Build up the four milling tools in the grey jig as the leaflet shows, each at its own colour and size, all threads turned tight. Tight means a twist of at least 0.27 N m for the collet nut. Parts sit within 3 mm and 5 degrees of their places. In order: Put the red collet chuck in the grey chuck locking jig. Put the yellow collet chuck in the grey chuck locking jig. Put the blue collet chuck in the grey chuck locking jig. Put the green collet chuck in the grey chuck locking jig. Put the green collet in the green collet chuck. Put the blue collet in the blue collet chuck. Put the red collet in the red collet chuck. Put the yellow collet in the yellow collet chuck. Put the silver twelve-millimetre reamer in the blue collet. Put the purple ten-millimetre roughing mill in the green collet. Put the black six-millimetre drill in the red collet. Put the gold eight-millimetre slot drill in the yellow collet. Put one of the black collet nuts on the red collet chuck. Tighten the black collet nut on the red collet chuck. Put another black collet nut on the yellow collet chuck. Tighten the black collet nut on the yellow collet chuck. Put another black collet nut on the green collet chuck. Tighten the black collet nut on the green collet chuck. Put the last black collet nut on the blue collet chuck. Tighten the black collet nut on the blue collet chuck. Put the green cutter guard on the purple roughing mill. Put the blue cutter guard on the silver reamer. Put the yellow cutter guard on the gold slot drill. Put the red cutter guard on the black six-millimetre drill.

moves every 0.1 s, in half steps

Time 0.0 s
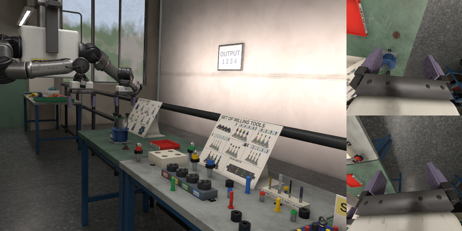C507 R396536579500600500415500448094e316498564 L430543674500600500415500448094e432521752

hold
B501500502
B503500506
B505500513
B508500520
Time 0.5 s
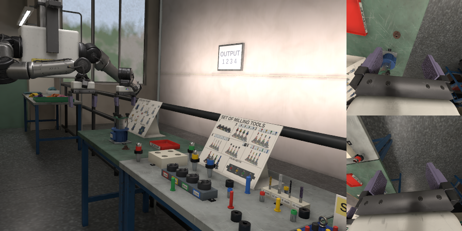C507 R399536579500600500416500446094e319498563 L431543675500600500416500446094e432521753

B511500527
B514499533
B517498539
B520498545
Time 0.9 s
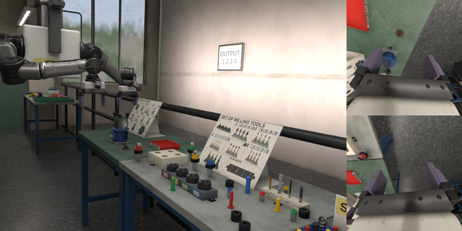C507 R411536582500600500421500438094e333498558 L434543681500600500421500438094e427521759

B523498551
B526496556
B529494561
B531492565
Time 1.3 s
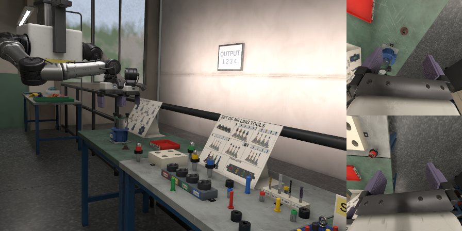C507 R430536589500600500432500426094e358498552 L437543690500600500433500426094e417521765

B534490570
B536487574
B538484577
B539482579
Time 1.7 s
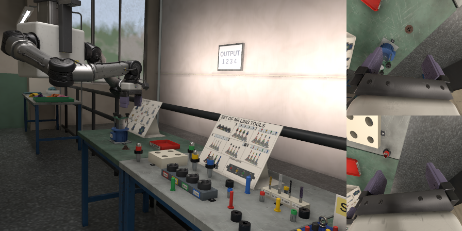C507 R453536599500600500450500413094e390498548 L437543699500600500450500413094e402521769

B540478582
B539474584
B538472585
B537469586
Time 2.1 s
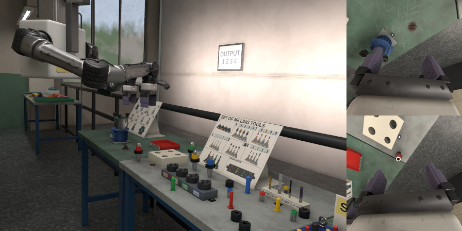C507 R472536612500600500473500404094e424498547 L432543705500600500473500404094e381521764

B535467586
B534465586
B530463585
B526461583
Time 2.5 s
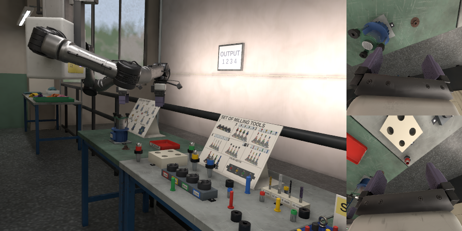C507 R485536628500600500498500400094e455498552 L423543708500600500499500400094e357521751

B523462581
B521463579
B517464576
B513465573
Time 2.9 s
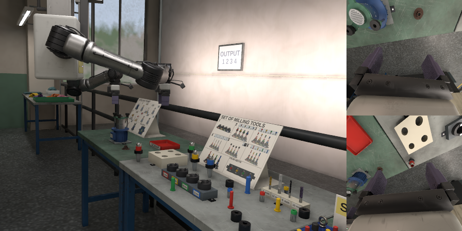C507 R488536642500600500522500402094e476498561 L409543705500600500522500403094e335521731

B511467570
B508470565
B506473560
B504476555
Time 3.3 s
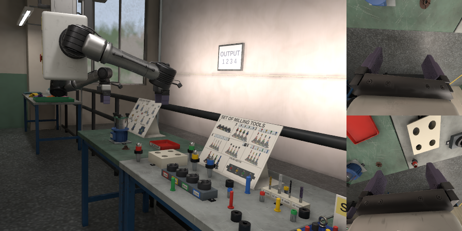C507 R484536653500600500541500409094e489498572 L394543699500600500541500409094e317521711

B502478550
B502481544
B501484538
B500487532
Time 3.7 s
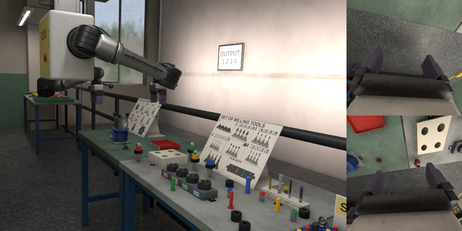C507 R479536660500600500553500415094e495498580 L384543693500600500553500415094e305521695

B500490526
B500493519
B499495512
B499498506
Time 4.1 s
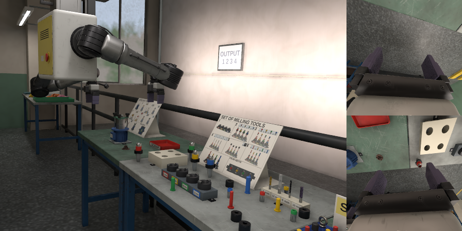C507 R476536663500600500558500418094e496498584 L378543691500600500558500419094e300521687

hold
hold
hold
hold
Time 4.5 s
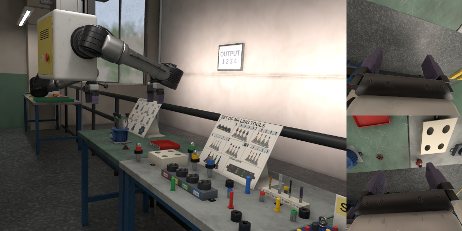C507 R475536663500600500558500419094e496498585 L378543691500600500558500419094e300521687

hold
hold
R500502500 L500502500
R500510500e500508500 L500510500e500510500
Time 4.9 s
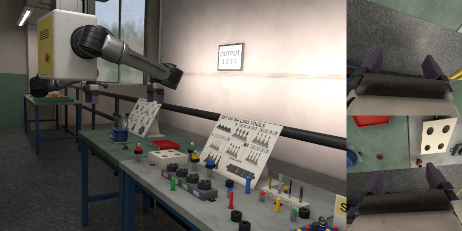C507 R475536663500600500558500419094e496498585 L378543691500600500558500419094e300521687

R500520500e500520500 L500520500e500522500
R500532500e500534500 L500532500e500534500
R500542500e500542500 L500542500e500540500
R500552500e498548500 L500552500e498544498
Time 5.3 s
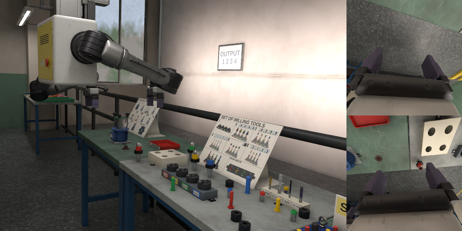C507 R475543663500600500558500419094e496505585 L378550691500600500558500419094e300528687

R500550500e498546500 L500550500e498544498
R498548500e500544500 L500548500e498544498
R500544500e500544500 L500544500e500544500
R500542500e500544500 L500542500e500544500
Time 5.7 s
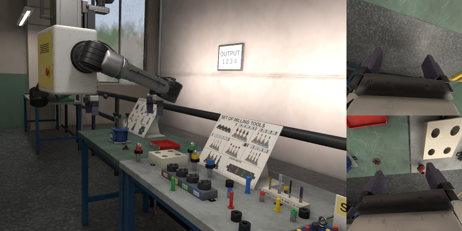C507 R475554663500600500558500419094e496515585 L378561691500600500558500419094e299537686

R500542500e500542500 L500540500e500542500
R500542500e500542500 L500542500e500540500
R500542500e500542500 L500542500e500542500
R500540500e500542500 L500542500e500542500
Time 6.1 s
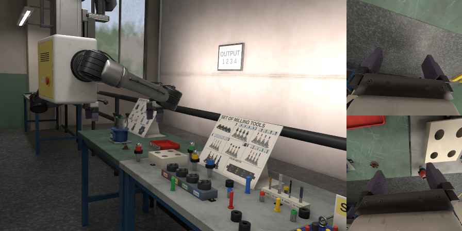C507 R475563663500600500558500419094e496524585 L378570691500600500558500419094e299546686

R500540500e500542500 L500540500e500542500
R500542500e500542500 L500540500e500542500
R500542500e500540500 L500540500e500542500
R500540500e500540500 L500540500e500540500
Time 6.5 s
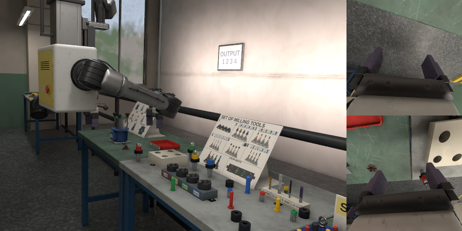C507 R475572663500600500558500419094e496533585 L378578691500600500558500419094e299555686

R500538500e500540500 L500540500e500540500
R500534500e502538500 L500536500e500538502
R500526500e502534500 L500526500e503538507
R500514500 L500514500e503524505
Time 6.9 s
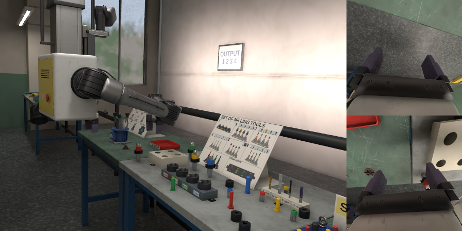C507 R475579663500600500558500419094e496541585 L378586691500600500558500419094e300564687

hold
hold
hold
hold
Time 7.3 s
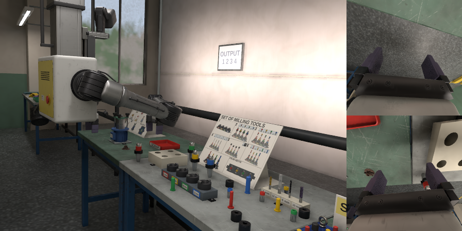C507 R475580663500600500558500419094e496542585 L378586691500600500558500419094e300565687

hold
R498494498 L500500500
R496488491500500500462
R485488469
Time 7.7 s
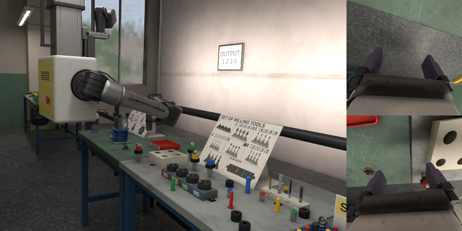C507 R475578662500600500558500419094e496541584 L378586691500600500558500419094e300565687

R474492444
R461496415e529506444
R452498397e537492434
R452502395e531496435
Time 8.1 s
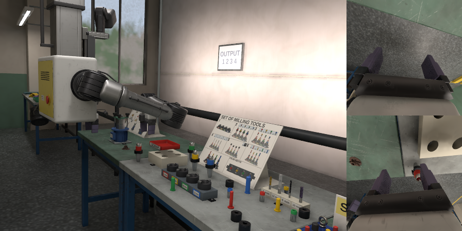C507 R466577643501600501558500419065e502542573 L378586690500600500558500419094e300565687

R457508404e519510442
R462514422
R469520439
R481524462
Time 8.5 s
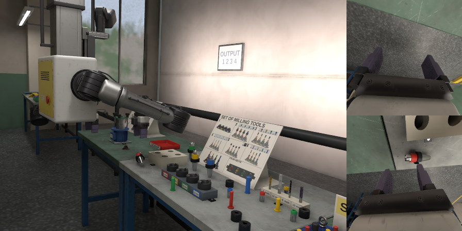C507 R458580628500600500558500419056e505545563 L378586690500600500558500419094e300565687

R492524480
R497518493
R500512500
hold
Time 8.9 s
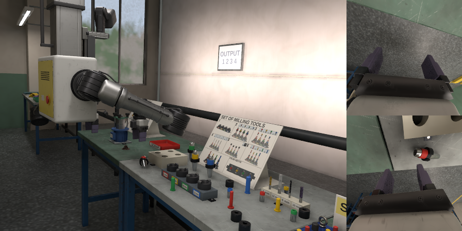C507 R458584627500600500558500419056e505547561 L378586691500600500558500419094e300565687

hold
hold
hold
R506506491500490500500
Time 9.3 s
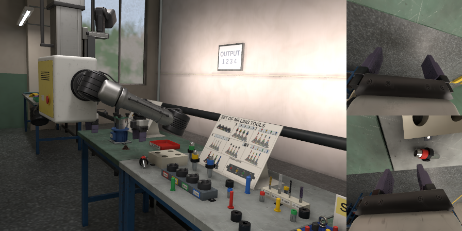C507 R458584627500600500559500419056e505547561 L378586691500600500558500419094e300565687

R511514484500476500500
R517522475500450500500
R520526471500424500500
R522528471500410500500
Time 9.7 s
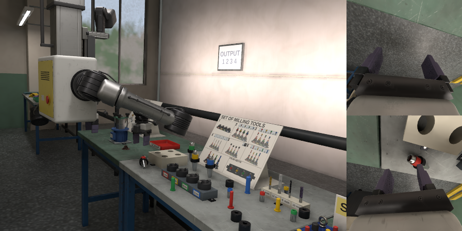C507 R462589621500600500587500451056e507546554 L378586691500600500558500419094e300565687

R521528475500408500500e514478470
R516530479500414500500e513480474
R514532482500424500500
R508530487500450500500
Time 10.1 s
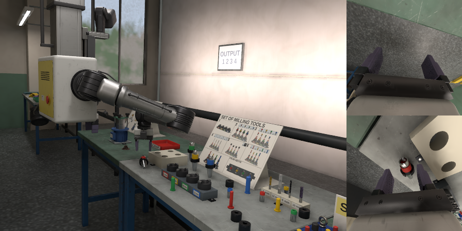C507 R465595617500600500600500508056e509543549 L378587691500600500558500419094e300565687

R505526493500474500500
R502518498
R500510500500498500500
R500504500
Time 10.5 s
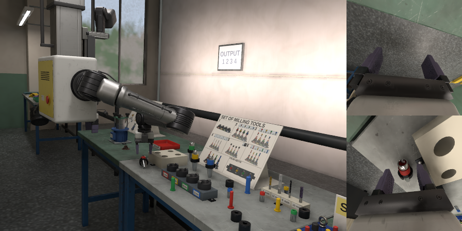C507 R465598616500600500599500515056e509544548 L378586691500600500558500419094e300565687

hold
hold
hold
R498508500502498500500
R496516497504498501500
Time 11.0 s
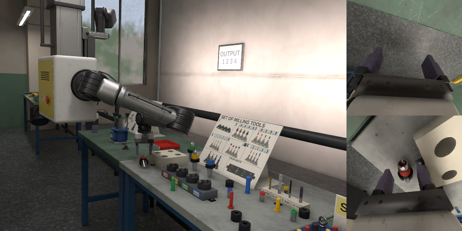C507 R465600616500600501599500516056e509544547 L378586691500600500558500419094e300565687

R496526497504498501500
R498534498504498501500
R500534500
R500528500
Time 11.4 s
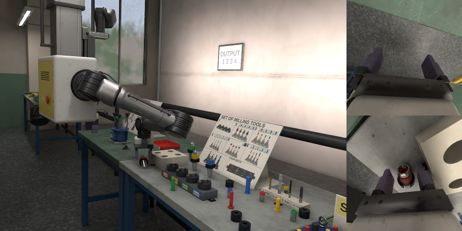C507 R465606616499600503599500517056e507548545 L378586691500600500558500419094e300565687

R500520500
R500512500
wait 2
R500500500500500500465
hold
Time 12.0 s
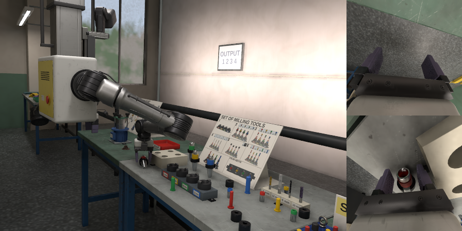C507 R465609616499600503599500517056e507549545 L378586691500600500558500419094e300565687

hold
hold
hold
hold
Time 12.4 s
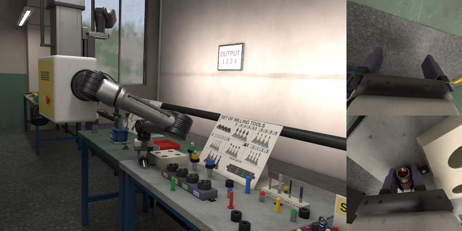C507 R465609616499600503599500517031e507549545 L378586691500600500558500419094e300565687

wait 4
R500500500500500500508
hold
hold
R500498500
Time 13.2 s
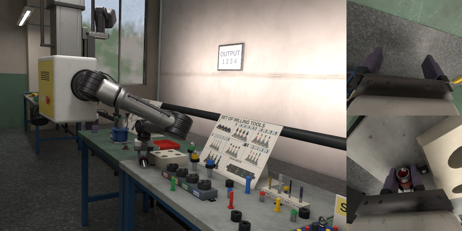C507 R465609616499600503599500517031e507549545 L378586691500600500558500419094e300565687

R500490500
R500478500498500500500
R502464498486500497500
R502454498474500495500
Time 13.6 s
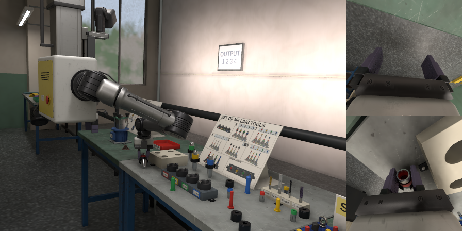C507 R465605615500600499599500517031e508547547 L378587690500600500558500419094e300565687

R502454500471500494500
R500458500472500495500
R500470500478500496500
R500480500486500497500
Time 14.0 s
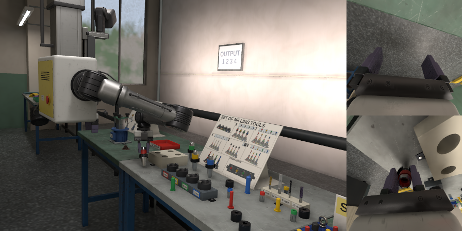C507 R465597615503598481599500517030e508543556 L378586691500600500558500419094e300565687

R500490500
hold
hold
R502498500498500500490
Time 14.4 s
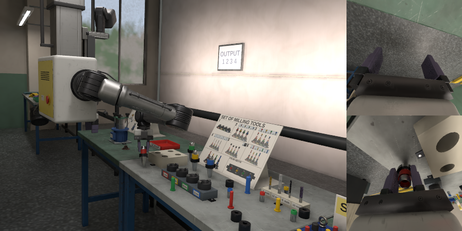C507 R465596615503598478599500517031e508542557 L378586691500600500558500419094e300565687

hold
hold
hold
hold
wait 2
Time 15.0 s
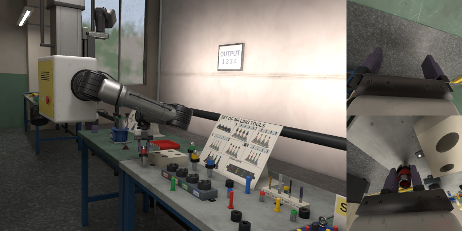C507 R465596615503597478599500517030e508542557 L378586691500600500558500419094e300565687

R500484500
R500470500500502498500e508478501
R502446498504510499500
R507426495506518501500
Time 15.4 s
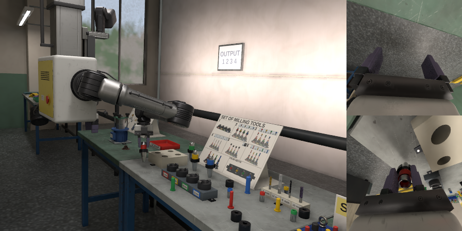C507 R465588615503598480599500512030e509538557 L378586691500600500558500419094e300565687

R515420486508522501500
R521428477510526500500
R528442469512530500500
R538452462512532500500
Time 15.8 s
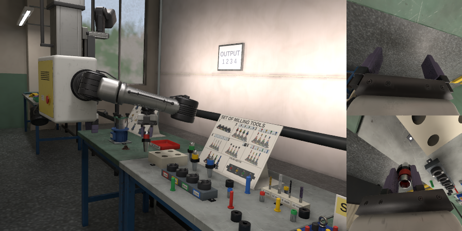C507 R470574610499599489600500491030e513532547 L378586691500600500558500419094e300565687

R546466452514536499500
R553476443515540497500
R563488435517544495500
R571494426518550491500
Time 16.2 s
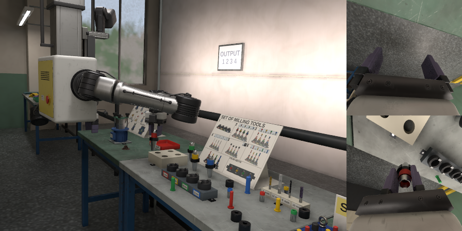C507 R482570597500600502592500461030e513528524 L378586691500600500558500419094e300565687

R576498421518552489500
R578498419516550489500e463474369
R573500426514542490500e460474389
R561504436510532492500e462480411
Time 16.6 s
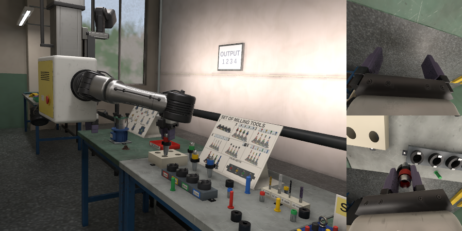C507 R498571580510599512574500433030e506524496 L378587690500600500558500419094e300565687

R548510450505522493500e468488433
R536516462503516494500e476490455
R523518476502510498500
R512518488
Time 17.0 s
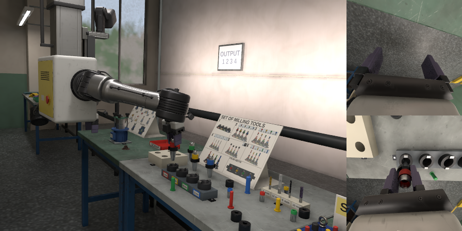C507 R505575573514598513566500425030e500522486 L378587690500600500558500419094e300565687

R505512497
R500506500
hold
R500498500
hold
